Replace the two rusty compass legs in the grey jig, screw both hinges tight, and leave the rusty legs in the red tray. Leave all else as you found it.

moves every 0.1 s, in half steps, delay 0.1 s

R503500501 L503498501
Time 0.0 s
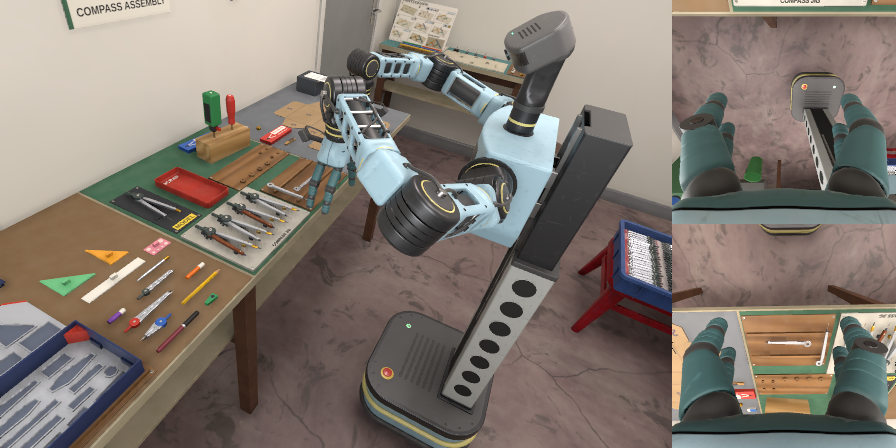C539 R526630519500600500455500411112t519434631i519566631m481566631r481434631e589587562 L511620433500600500545500589112t519566631i519434631m481434631r481566631e540580364

R503494501 L503494501
R503482501e499484498 L503482501e498482501
R503464501e500466500 L503464501e498464501
R503448501e500450500 L503446501e499446503
R504436502e499444498 L504434500e499440503
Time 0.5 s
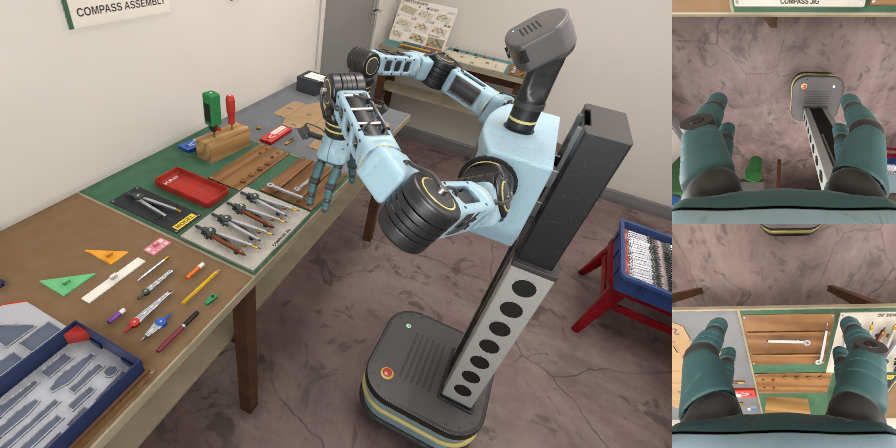C539 R526627519500600500455500411112t519434631i519566631m481566631r481434631e589582562 L511616433500600500545500589112t519566631i519434631m481434631r481566631e540576364

R504434502e499442498 L503434501e498440504
R503434501e499440498 L503434501e498440504
R503440501e499442498 L504442502e498440504
R503444501e499444498 L504444502e499442503
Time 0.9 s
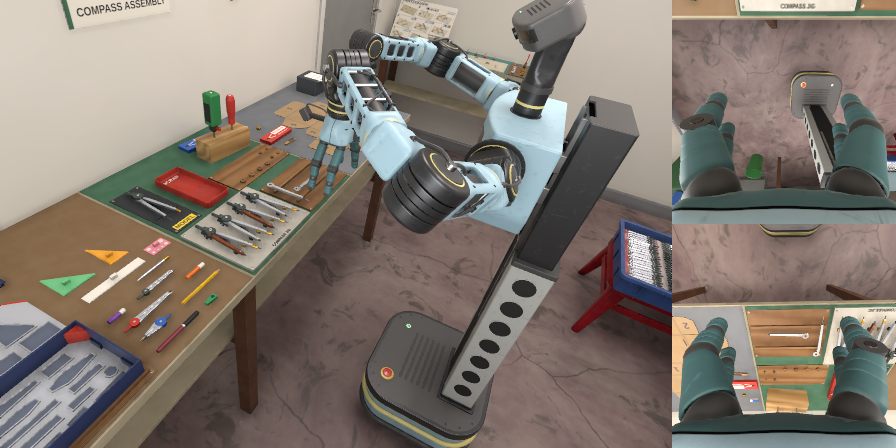C539 R526616519500600500455500411112t519434631i519566631m481566631r481434631e589572562 L511605433500600500545500589112t519566631i519434631m481434631r481566631e540566364

R503448501e500448500 L504446502e499446503
R503454501e500452500 L503452501e498450501
R503464501e498460501 L503464501e499456498
hold
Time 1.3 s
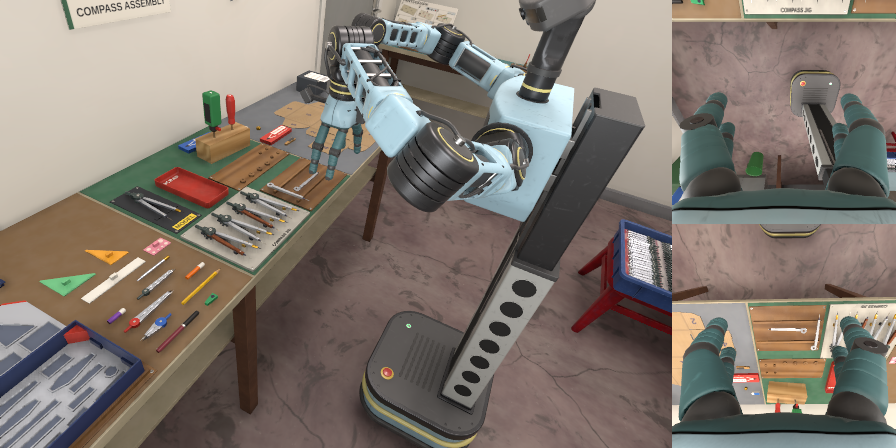C539 R526607519500600500455500411112t519434631i519566631m481566631r481434631e589564562 L511596433500600500545500589112t519566631i519434631m481434631r481566631e540557364

hold
hold
hold
hold
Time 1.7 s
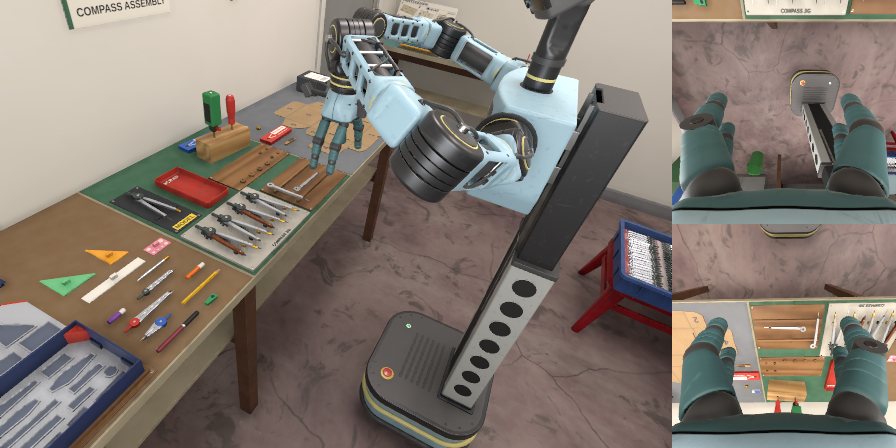C539 R526606519500600500455500411112t519434631i519566631m481566631r481434631e589563562 L511595433500600500545500589112t519566631i519434631m481434631r481566631e540556364

B501500503
B504499511
B507499521
R501500502 B511499531
B514499539
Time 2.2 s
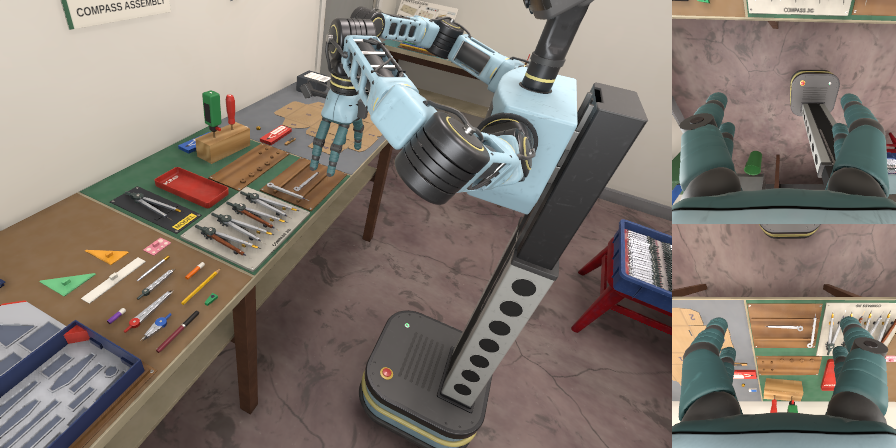C539 R522606516500600500458500409112t519434631i519566631m481566631r481434631e581563561 L511595430500600500542500591112t519566631i519434631m481434631r481566631e542556361

B517498548
B520498556
B522498563
B525498569
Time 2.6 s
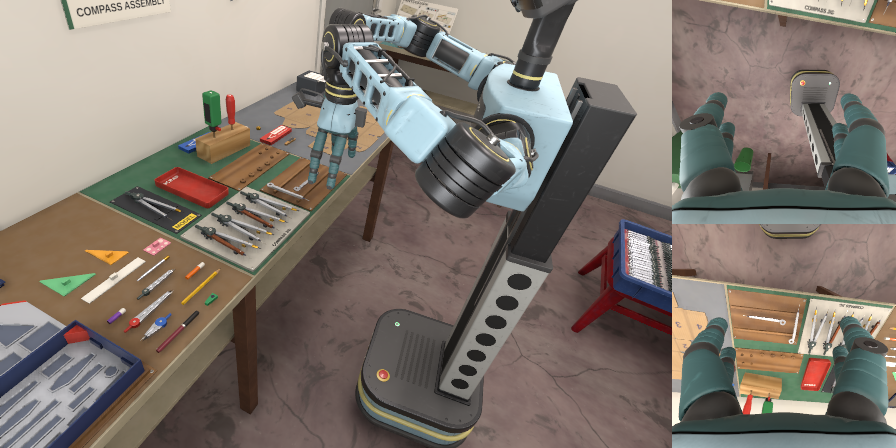C539 R508606504500600500471500404112t519434631i519566631m481566631r481434631e559563557 L509595418500600500529500596112t519566631i519434631m481434631r481566631e551556353

B526497575
B528497579
B529498583
B530498585
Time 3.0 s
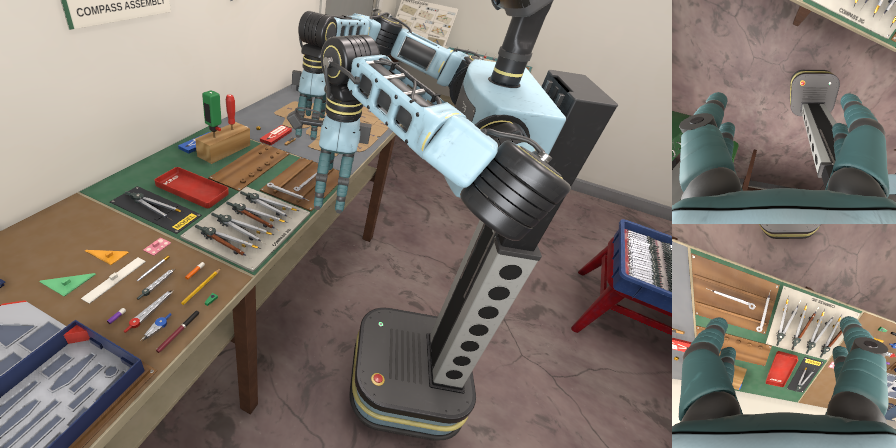C539 R491606483500600500493500400112t519434631i519566631m481566631r481434631e528563545 L510595399500600500507500600112t519566631i519434631m481434631r481566631e566556345

B530498586
B531498586
B531498585
B529497583
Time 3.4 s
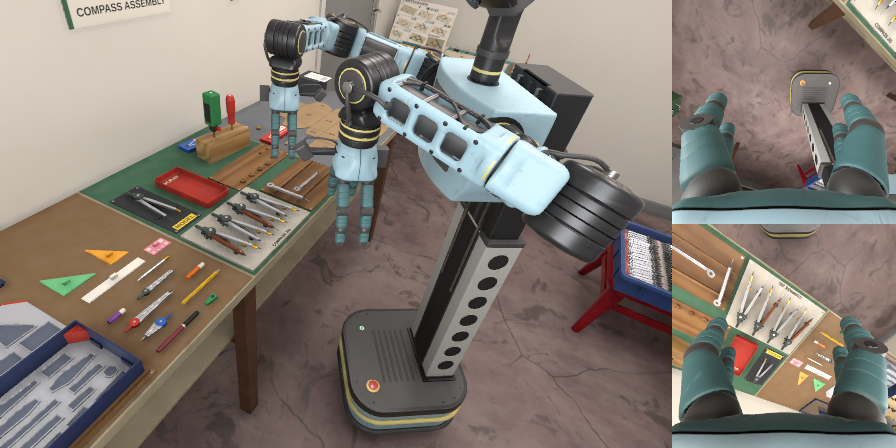C539 R478606455500600500517500402112t519434631i519566631m481566631r481434631e498563524 L517595378500600500483500598112t519566631i519434631m481434631r481566631e584556339

B528497580
B526498576
B525498570
B522498564
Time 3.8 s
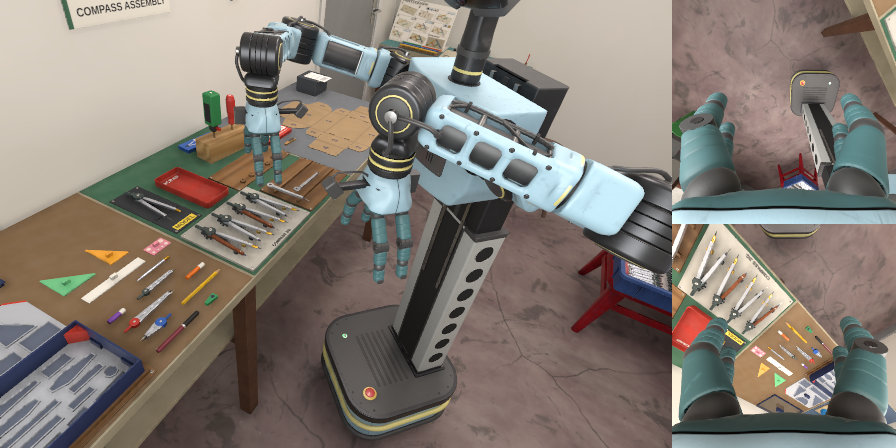C539 R472606427500600500539500408112t519434631i519566631m481566631r481434631e477563500 L527595361500600500461500592112t519566631i519434631m481434631r481566631e601556338

B520498557
B517498549
B515498540
B511499532
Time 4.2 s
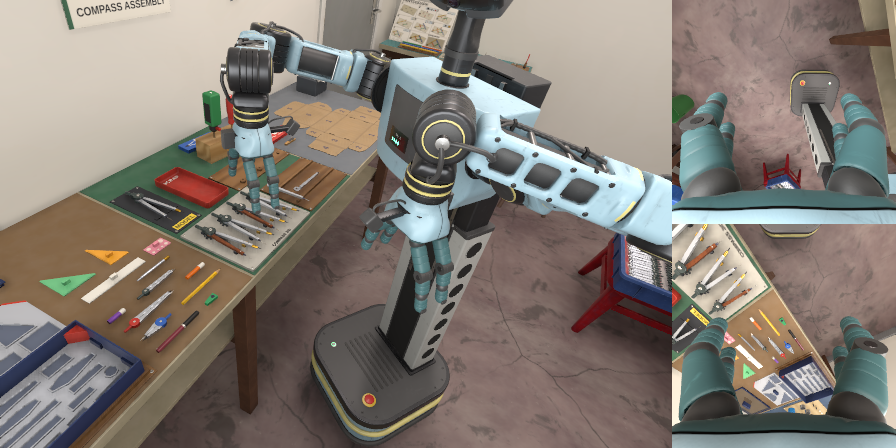C539 R471606407500600500553500415112t519434631i519566631m481566631r481434631e466563482 L537595350500600500447500585112t519566631i519434631m481434631r481566631e612556340

B508499523
B504499513
hold
hold
